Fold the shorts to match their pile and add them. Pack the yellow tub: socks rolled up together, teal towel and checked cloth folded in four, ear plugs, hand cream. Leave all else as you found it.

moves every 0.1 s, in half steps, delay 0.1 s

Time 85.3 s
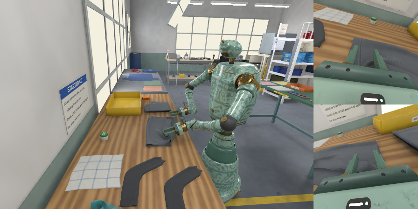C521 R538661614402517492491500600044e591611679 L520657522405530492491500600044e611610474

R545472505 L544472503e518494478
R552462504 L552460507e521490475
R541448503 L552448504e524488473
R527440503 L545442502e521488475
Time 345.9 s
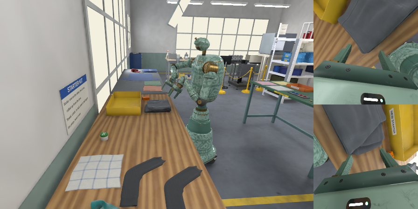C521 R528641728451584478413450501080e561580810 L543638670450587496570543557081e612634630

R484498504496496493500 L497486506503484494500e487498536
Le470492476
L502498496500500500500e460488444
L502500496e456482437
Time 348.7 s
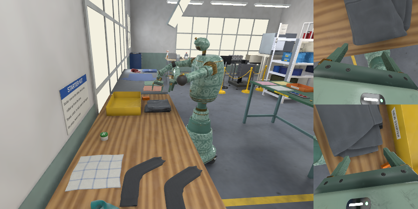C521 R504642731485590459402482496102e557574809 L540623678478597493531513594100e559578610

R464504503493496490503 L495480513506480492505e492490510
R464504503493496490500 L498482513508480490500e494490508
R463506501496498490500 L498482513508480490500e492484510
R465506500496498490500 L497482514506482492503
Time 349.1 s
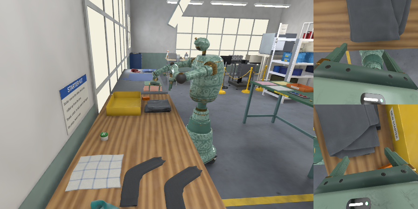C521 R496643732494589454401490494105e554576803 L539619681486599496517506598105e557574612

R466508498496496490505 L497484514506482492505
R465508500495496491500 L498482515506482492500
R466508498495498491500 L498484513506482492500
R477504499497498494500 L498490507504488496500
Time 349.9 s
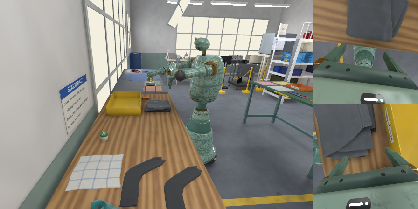C521 R486646731504586450400500491110e548580789 L538614685494600500499500600110e555570614

R511484503506494500500 L494502478500494500500
R524466508513490502491e498466521 L488504457500488500492
R528456510515488502500e503456527 L485504446500486500500
R529456511515486502490 L486504443499484501489
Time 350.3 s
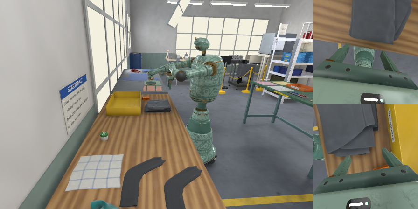C521 R489641733506589456401499486092e548576791 L536615679494600500494500600092e556570611

R528460513515484502500 L484506444499484501500e522508459
R529464511518482502493 L483506445499482501493e523510460
R529468511517482504500 L483506445499482501500
R528472510518480505495 L484506447499484501496
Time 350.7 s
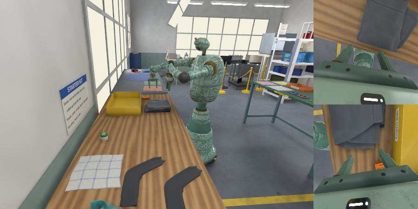C521 R495633735508594468403499474075e548569795 L532616666494600499481500598074e561571601

R528478510517480506500 L484508450500486500500
R525480510515480508496 L482508451501488501495
R525482510514480506500 L484508453500488503500
R524482508514480506496 L486508456499488501496
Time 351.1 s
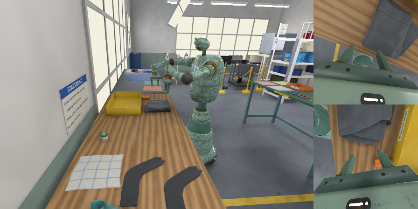C521 R501628737506598480408498460066e549564798 L528618655493600498471500596065e566572594

R522486507514480506500 L486508458499488501500
R520488507514480506497 L488506463499488501497
R517490506514482506500 L489506467500488500500
R517492506513484505496 L490506471500490500497
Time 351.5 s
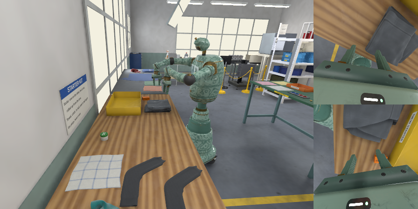C521 R505625739503600491416498446059e549560799 L525620646493600497462500593058e570572589

R517496506513484505500 L491508473499490501500e512510492
R514496503511484506500 L493506477499490501500
R508498500507490505500 L495504486
hold
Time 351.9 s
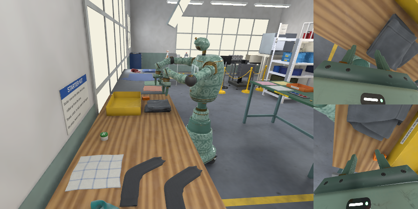C521 R508624740500600500423499437055e549558799 L523622641493600496456500590055e573574587

R501500501
hold
L501498501
hold
R501498499 L501498501
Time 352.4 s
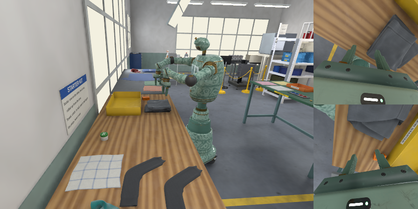C521 R508624740500600500423500436055e549558799 L523622641493600496456500590055e573574587

hold
L501498501
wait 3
B500501500
B500503499
B499506499
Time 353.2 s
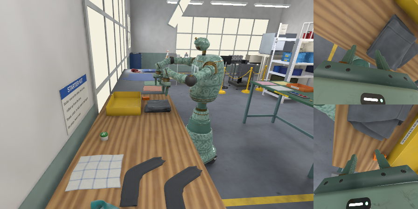C521 R508624740500600500423500436055e549558799 L523621641493600496456500590055e573574587

R501498499 B499509498
B499512497
B498515497
B498518497
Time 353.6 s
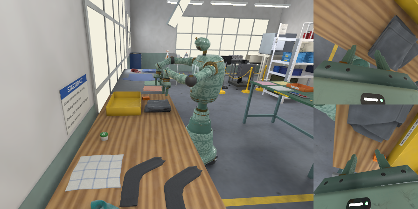C521 R509624737500600500422500437055e550558796 L524621638493600496456500590055e573574584

B498521496
B497523496
B497525495
B497528494
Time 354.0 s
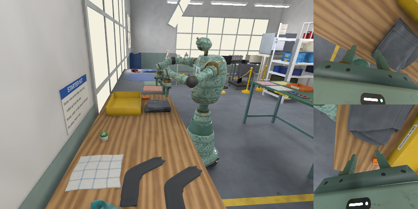C521 R511624729500600500422500438055e553558788 L525622630493600496457500590055e573574576

B497531494
B497533494
B496536494
B496538493
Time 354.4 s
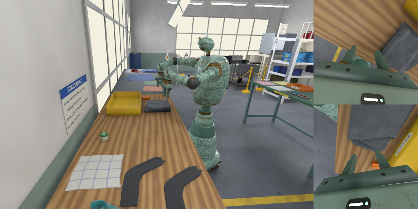C521 R514624719500600500421500439055e557558776 L526621619493600496459500591055e573574564

B496540492
B496542492
B496544492
B495546491
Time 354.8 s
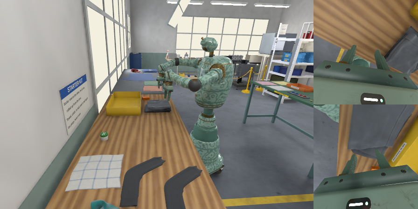C521 R518624704500600500419500441055e562558761 L527621605492600496461500592055e573574548

B495548490
B495549490
B495551491
B495552490
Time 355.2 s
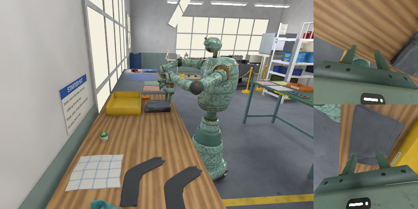C521 R522624687500600500418500443055e567558742 L528621587492600497463500593055e573574530

B494554490
B494555490
B494556489
B494557489
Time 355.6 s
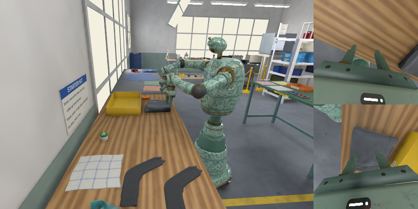C521 R525624667500600500416500446055e573558721 L529621567492600497466500594055e572574508

B495558489
B495559489
B494560488
B494560488
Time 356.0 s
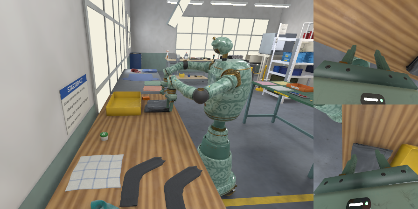C521 R528624646500600500414500449055e578558698 L528621546492600497470500595055e569574485

B494560489
B494561489
B494561488
B494560488
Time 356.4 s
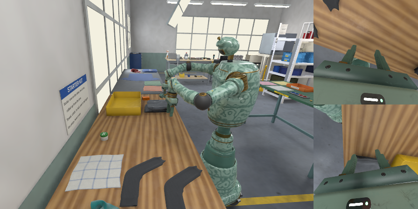C521 R531624624500600500412500452055e582558674 L528621524492600497473500596055e566574462

B494560488
B494560489
B494560489
B494559489
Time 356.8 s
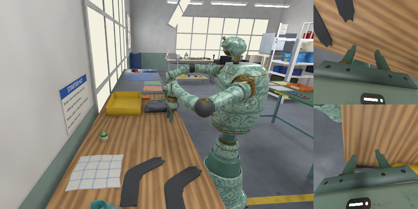C521 R533624601500600500411500455055e586558650 L526621501492600498476500597055e563574438

B494558489
B494557489
B494557489
B494556489
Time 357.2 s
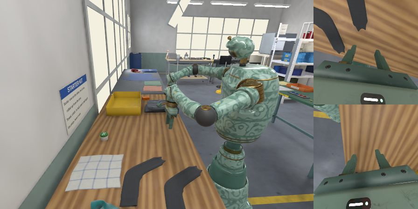C521 R534624579500600500409500458055e589558626 L524621480492600498480500598055e558574415

B495554489
B495553490
B495551490
B495549491
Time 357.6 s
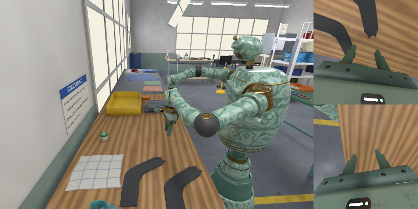C521 R535624559500600500408500461055e591558604 L521621460492600498483500599055e553574394

B495548491
B495547491
B495545491
B496542492
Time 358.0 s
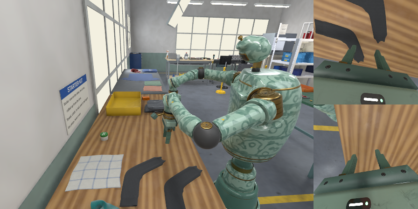C521 R534624541500600500407500464055e592558584 L518621442492600498486500599055e548574376

B496540493
B496538493
B496536493
B496534493
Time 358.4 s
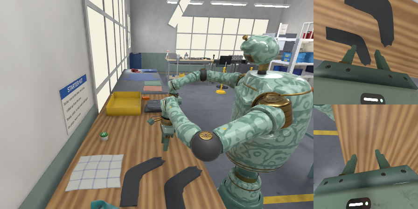C521 R534624526500600500406500466055e592558568 L515622427492600499488500599055e544574360

B497531494
B497529495
B497526495
B498524495
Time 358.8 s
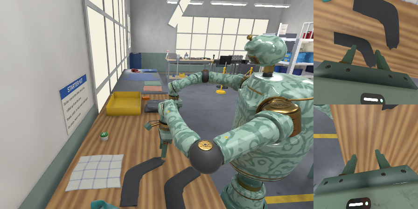C521 R533624514500600500405500468055e592558555 L512621416492600499490500599055e540574348

B498521496
B498518496
B498515497
B499513498
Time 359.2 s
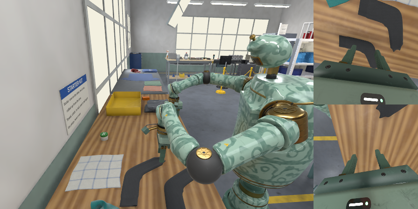C521 R532624506500600500405500469055e592558546 L510622408492600499491500600055e537574341

B499510498
B499507498
B499504499
hold
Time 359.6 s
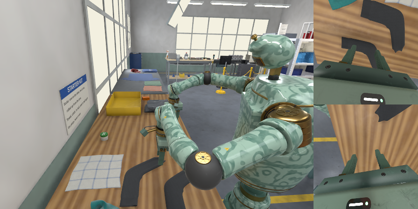C521 R532624502500600500405500469055e592558542 L509622405492600499492500600055e536574337

hold
hold
hold
R488510478500496500503 L482512495500500500503
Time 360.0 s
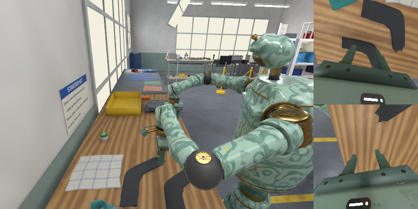C521 R532624502500600500405500469055e592558542 L510621404492600499492500600055e536574336

R474520456500492500496 L462524491500500503495
R466528447500490500500 L452530489
R467530449500490500497 L454532491
R471532451500488500500 L455536492500500503500
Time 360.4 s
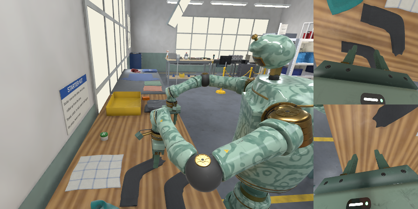C521 R527628494500600500406500465051e586560536 L503626403491600499492501600050e536576337

R471534451499488501500 L455538492501500504495
R470540452500488503500 L454542491
R471544453501488501495 L454546491500500503497
R472546455501488501500 L457548491501500504500
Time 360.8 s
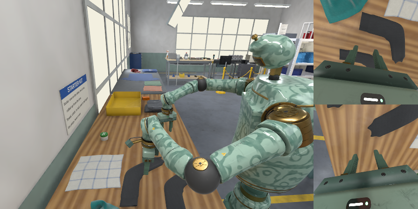C521 R521636484500600500410500457048e578566526 L493635401490599499492500600045e537581340

R474548459499488501497 L459550494501500504497
R476552465499486501500 L462554494500500506500
R479554468501486501497 L463554496500500506497
R481554474501488501500 L466554496
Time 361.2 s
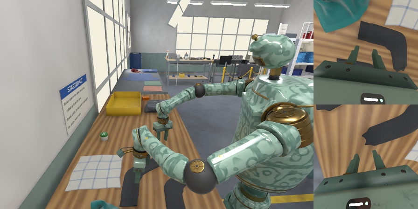C521 R515647475501600500414500448040e573574515 L484646399488599499491500600039e537587345

R485552478500488503500 L469552496
R487552482499492501500 L476554498500500503500
R488554487 L479554500
R491556490 L480554499
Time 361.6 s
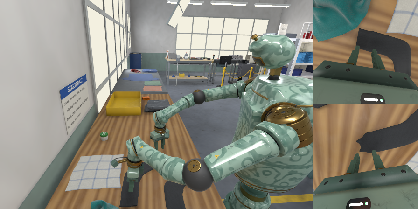C521 R511659470501600500419500441037e571582505 L477658398487599499491500600036e537591352

R493556490 L483554499
R495556494 L486552499500500503500
R494550497 L489548499
R497530500 L494530500
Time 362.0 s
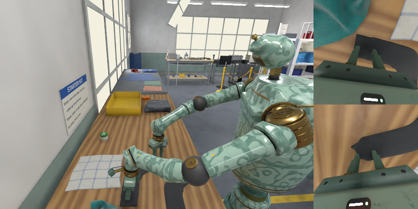C521 R510671468501600499419500441037e571589494 L473670398487599498491500600036e538595360

R500510500 L497510500
hold
hold
hold
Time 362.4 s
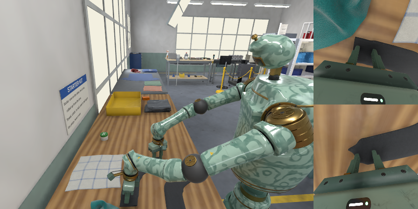C521 R509675467500600499419500441037e572591490 L473675398487599498491500600036e539596364

hold
hold
L501498499
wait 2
L500500500
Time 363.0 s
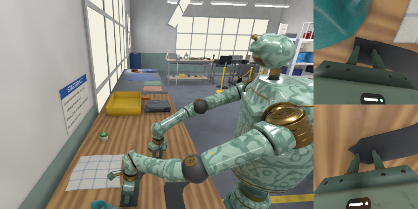C521 R509675467500600500419500441037e572591491 L472674398486599498491500600036e539596363

hold
R501502499 L500500500
R500506500 L500504500
R500508500 L500508500
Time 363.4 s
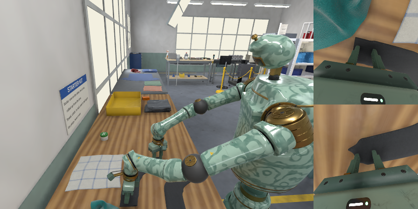C521 R509675467500600500419500441037e572591490 L472675398486599498491500600036e539596364

R500508500 L501510499
R500508500 L500508500
R501506501 L501508499
R500506500
